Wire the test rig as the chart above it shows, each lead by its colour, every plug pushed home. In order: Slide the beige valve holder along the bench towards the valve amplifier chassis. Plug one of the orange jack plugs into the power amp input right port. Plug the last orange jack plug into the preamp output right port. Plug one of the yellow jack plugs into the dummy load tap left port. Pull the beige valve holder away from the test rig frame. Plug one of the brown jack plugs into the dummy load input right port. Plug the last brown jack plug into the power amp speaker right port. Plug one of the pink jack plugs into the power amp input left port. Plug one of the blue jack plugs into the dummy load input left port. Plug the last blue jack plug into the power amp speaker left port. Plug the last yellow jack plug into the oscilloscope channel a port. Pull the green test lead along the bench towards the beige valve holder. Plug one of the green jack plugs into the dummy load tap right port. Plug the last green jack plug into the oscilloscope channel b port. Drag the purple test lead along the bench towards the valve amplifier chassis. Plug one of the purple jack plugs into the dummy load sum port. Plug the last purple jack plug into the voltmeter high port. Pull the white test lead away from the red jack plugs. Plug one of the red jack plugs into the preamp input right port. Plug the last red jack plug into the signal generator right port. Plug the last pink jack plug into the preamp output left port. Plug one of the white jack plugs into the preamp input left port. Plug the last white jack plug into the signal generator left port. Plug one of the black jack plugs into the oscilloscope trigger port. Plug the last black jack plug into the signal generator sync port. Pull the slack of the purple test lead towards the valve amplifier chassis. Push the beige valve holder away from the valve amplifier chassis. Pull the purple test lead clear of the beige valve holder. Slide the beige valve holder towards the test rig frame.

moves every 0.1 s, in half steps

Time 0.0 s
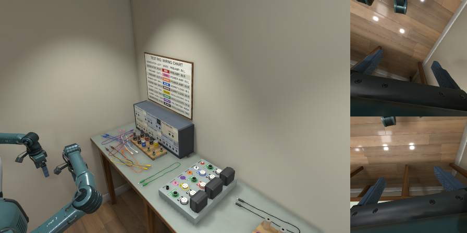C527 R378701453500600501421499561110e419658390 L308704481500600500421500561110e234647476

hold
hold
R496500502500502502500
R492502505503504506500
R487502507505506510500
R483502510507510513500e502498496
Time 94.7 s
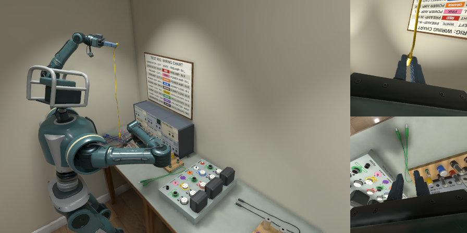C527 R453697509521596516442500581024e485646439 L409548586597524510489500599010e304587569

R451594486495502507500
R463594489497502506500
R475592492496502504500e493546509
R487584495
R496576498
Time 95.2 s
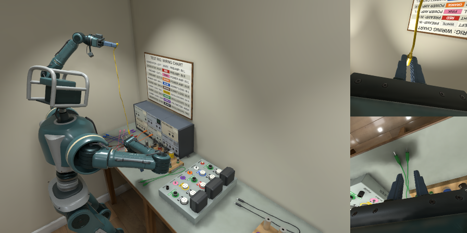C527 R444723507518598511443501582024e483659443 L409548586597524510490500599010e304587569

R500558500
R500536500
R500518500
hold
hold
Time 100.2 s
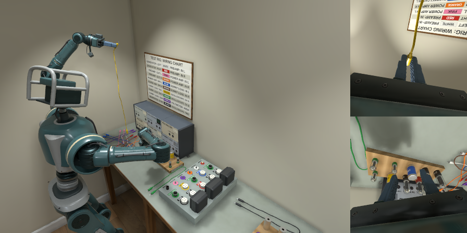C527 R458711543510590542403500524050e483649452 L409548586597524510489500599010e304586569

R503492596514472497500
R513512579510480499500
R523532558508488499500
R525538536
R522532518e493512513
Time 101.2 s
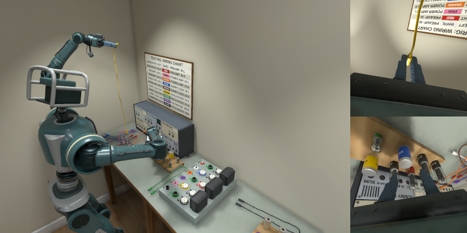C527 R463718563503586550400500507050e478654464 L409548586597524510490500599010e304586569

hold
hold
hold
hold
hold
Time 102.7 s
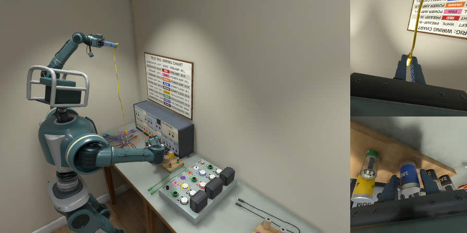C527 R465736566503587550400500508050e474664468 L409548586597524510490500599010e304586569

hold
hold
R500500502500500500481
Re500492504
hold
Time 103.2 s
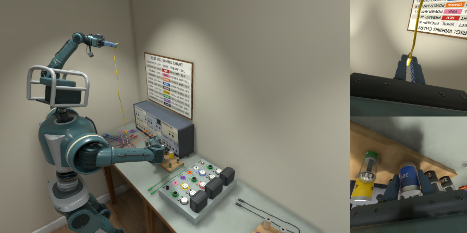C527 R465737566503586550400500507036e474664468 L409548586597524510490500599010e304586569

hold
R500500498500500500495
hold
R500500500
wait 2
R498500498
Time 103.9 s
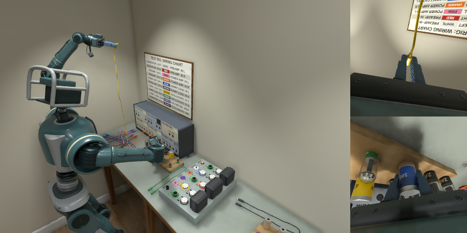C527 R465736566504587550400500508034e474664468 L409548586597524510490500599010e304586569

R497500494
R497500486
R492500483
R490500479
R488500477
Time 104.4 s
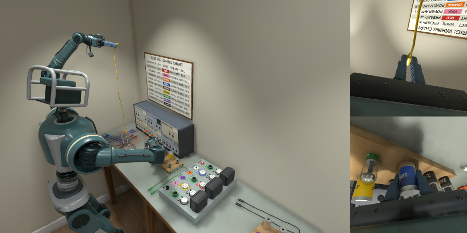C527 R463736562504586550400500508034e476664465 L410548586597524510490500599010e304586569

R484500477
R480500476
R474500474
R470500475
R468500475
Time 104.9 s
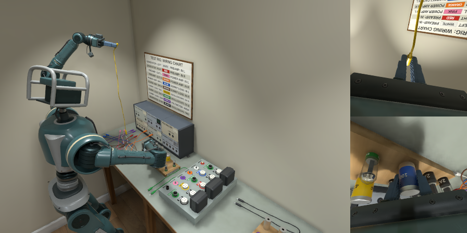C527 R458736556504586550400500508034e477665460 L410548586597524510490500599010e304586569

R470500475
R472500475e505498487
R470500475
R470498475
R469500473
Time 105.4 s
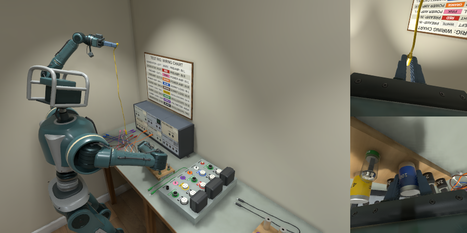C527 R450736549504586550400500508034e478666457 L410548586597524510490500599010e304586569

R470500475
R470500475
R470500475
R470500475
R468500477
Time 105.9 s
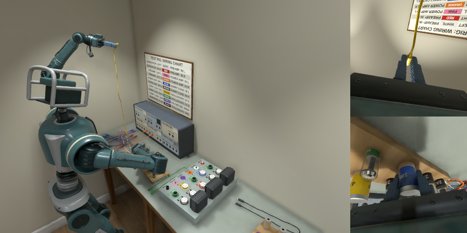C527 R442736542504586550400500508034e478668453 L410548586597524510490500599010e304586569

R468500477e500504496
R468500477e500502498
R470500475
R468500475
R470500477
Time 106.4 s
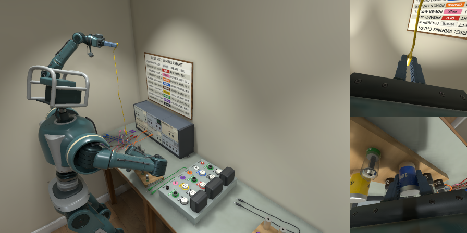C527 R433736535504586550400500508034e478670452 L410548586597524510490500599010e304586569

R470500477
R470500477
R470500481
R472500484
R477498488
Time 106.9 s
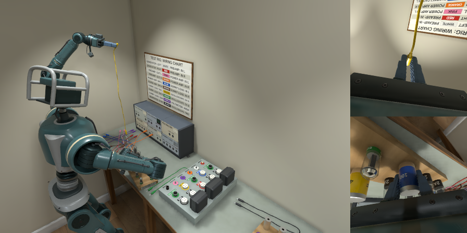C527 R426737530504586550400500508034e476674451 L410548586597524510490500599010e304586569

R479498490
R479500492
R479500492e497502508
R485500493
R492500497
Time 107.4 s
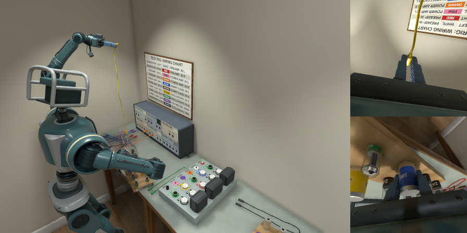C527 R421736528504586550400500508034e475675452 L410548586597524510490500599010e304586569

hold
hold
hold
R498500498500500502518
hold
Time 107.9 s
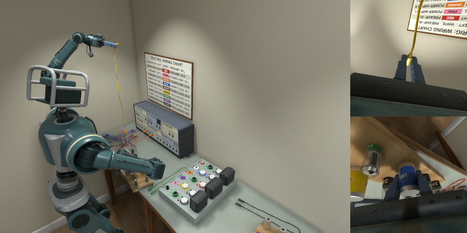C527 R420736527504586550400500508036e475676452 L410548586597524510490500599010e304586569

hold
hold
hold
hold
R502494500
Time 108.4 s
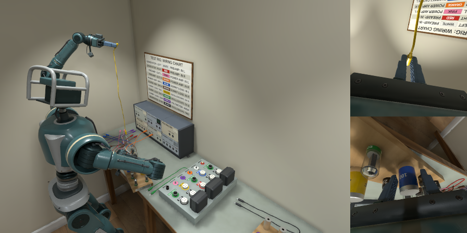C527 R420736527503586550400499508052e475676452 L409548586597524510490500599010e304586569

R502484500
R500470498
R500456496
R500444496
R502438496
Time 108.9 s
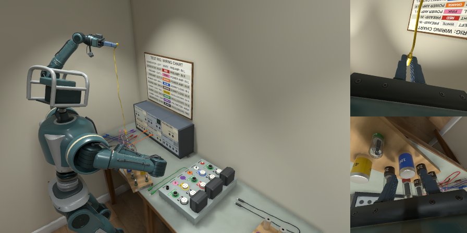C527 R420725526503586550400499508052e477671453 L409548586597524510490500599010e304586569

R507438493498502500497e514462505
R521440492498504500500e518456494
R543446488498510500491e520456472
R569452482498516500500
R584454478498520500492
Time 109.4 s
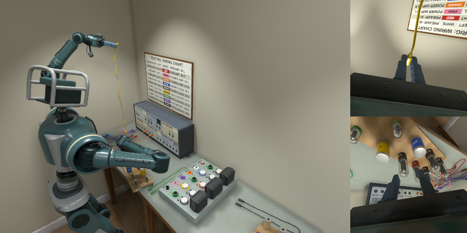C527 R432710523508587548401499517037e482660447 L409548586597524510490500599010e304586569

R592454477496522500500
R594456477496524500495
R594456477498524500500
R596456477500524498500
R596456477502526498500
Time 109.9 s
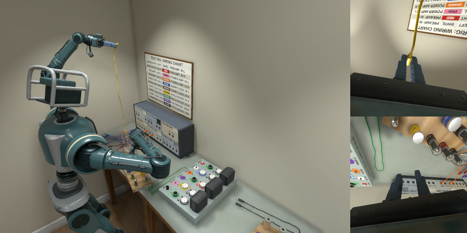C527 R458697516518588544408500539028e484650428 L409548586597524510490500599010e304586569

R596456479502526498500e495466448
R596456479502526498500
R594456479502526500500
R591460480502524500500
R577466483500520498500
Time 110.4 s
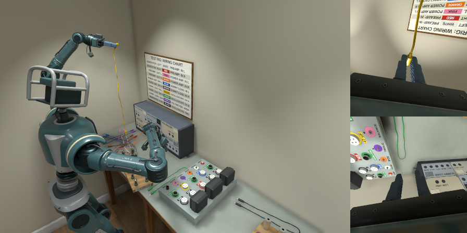C527 R484685511529587540420499559028e482643415 L409548586597524510490500599010e304587569

R553476487500514498500
R530486493500508498500
R512496497
hold
hold
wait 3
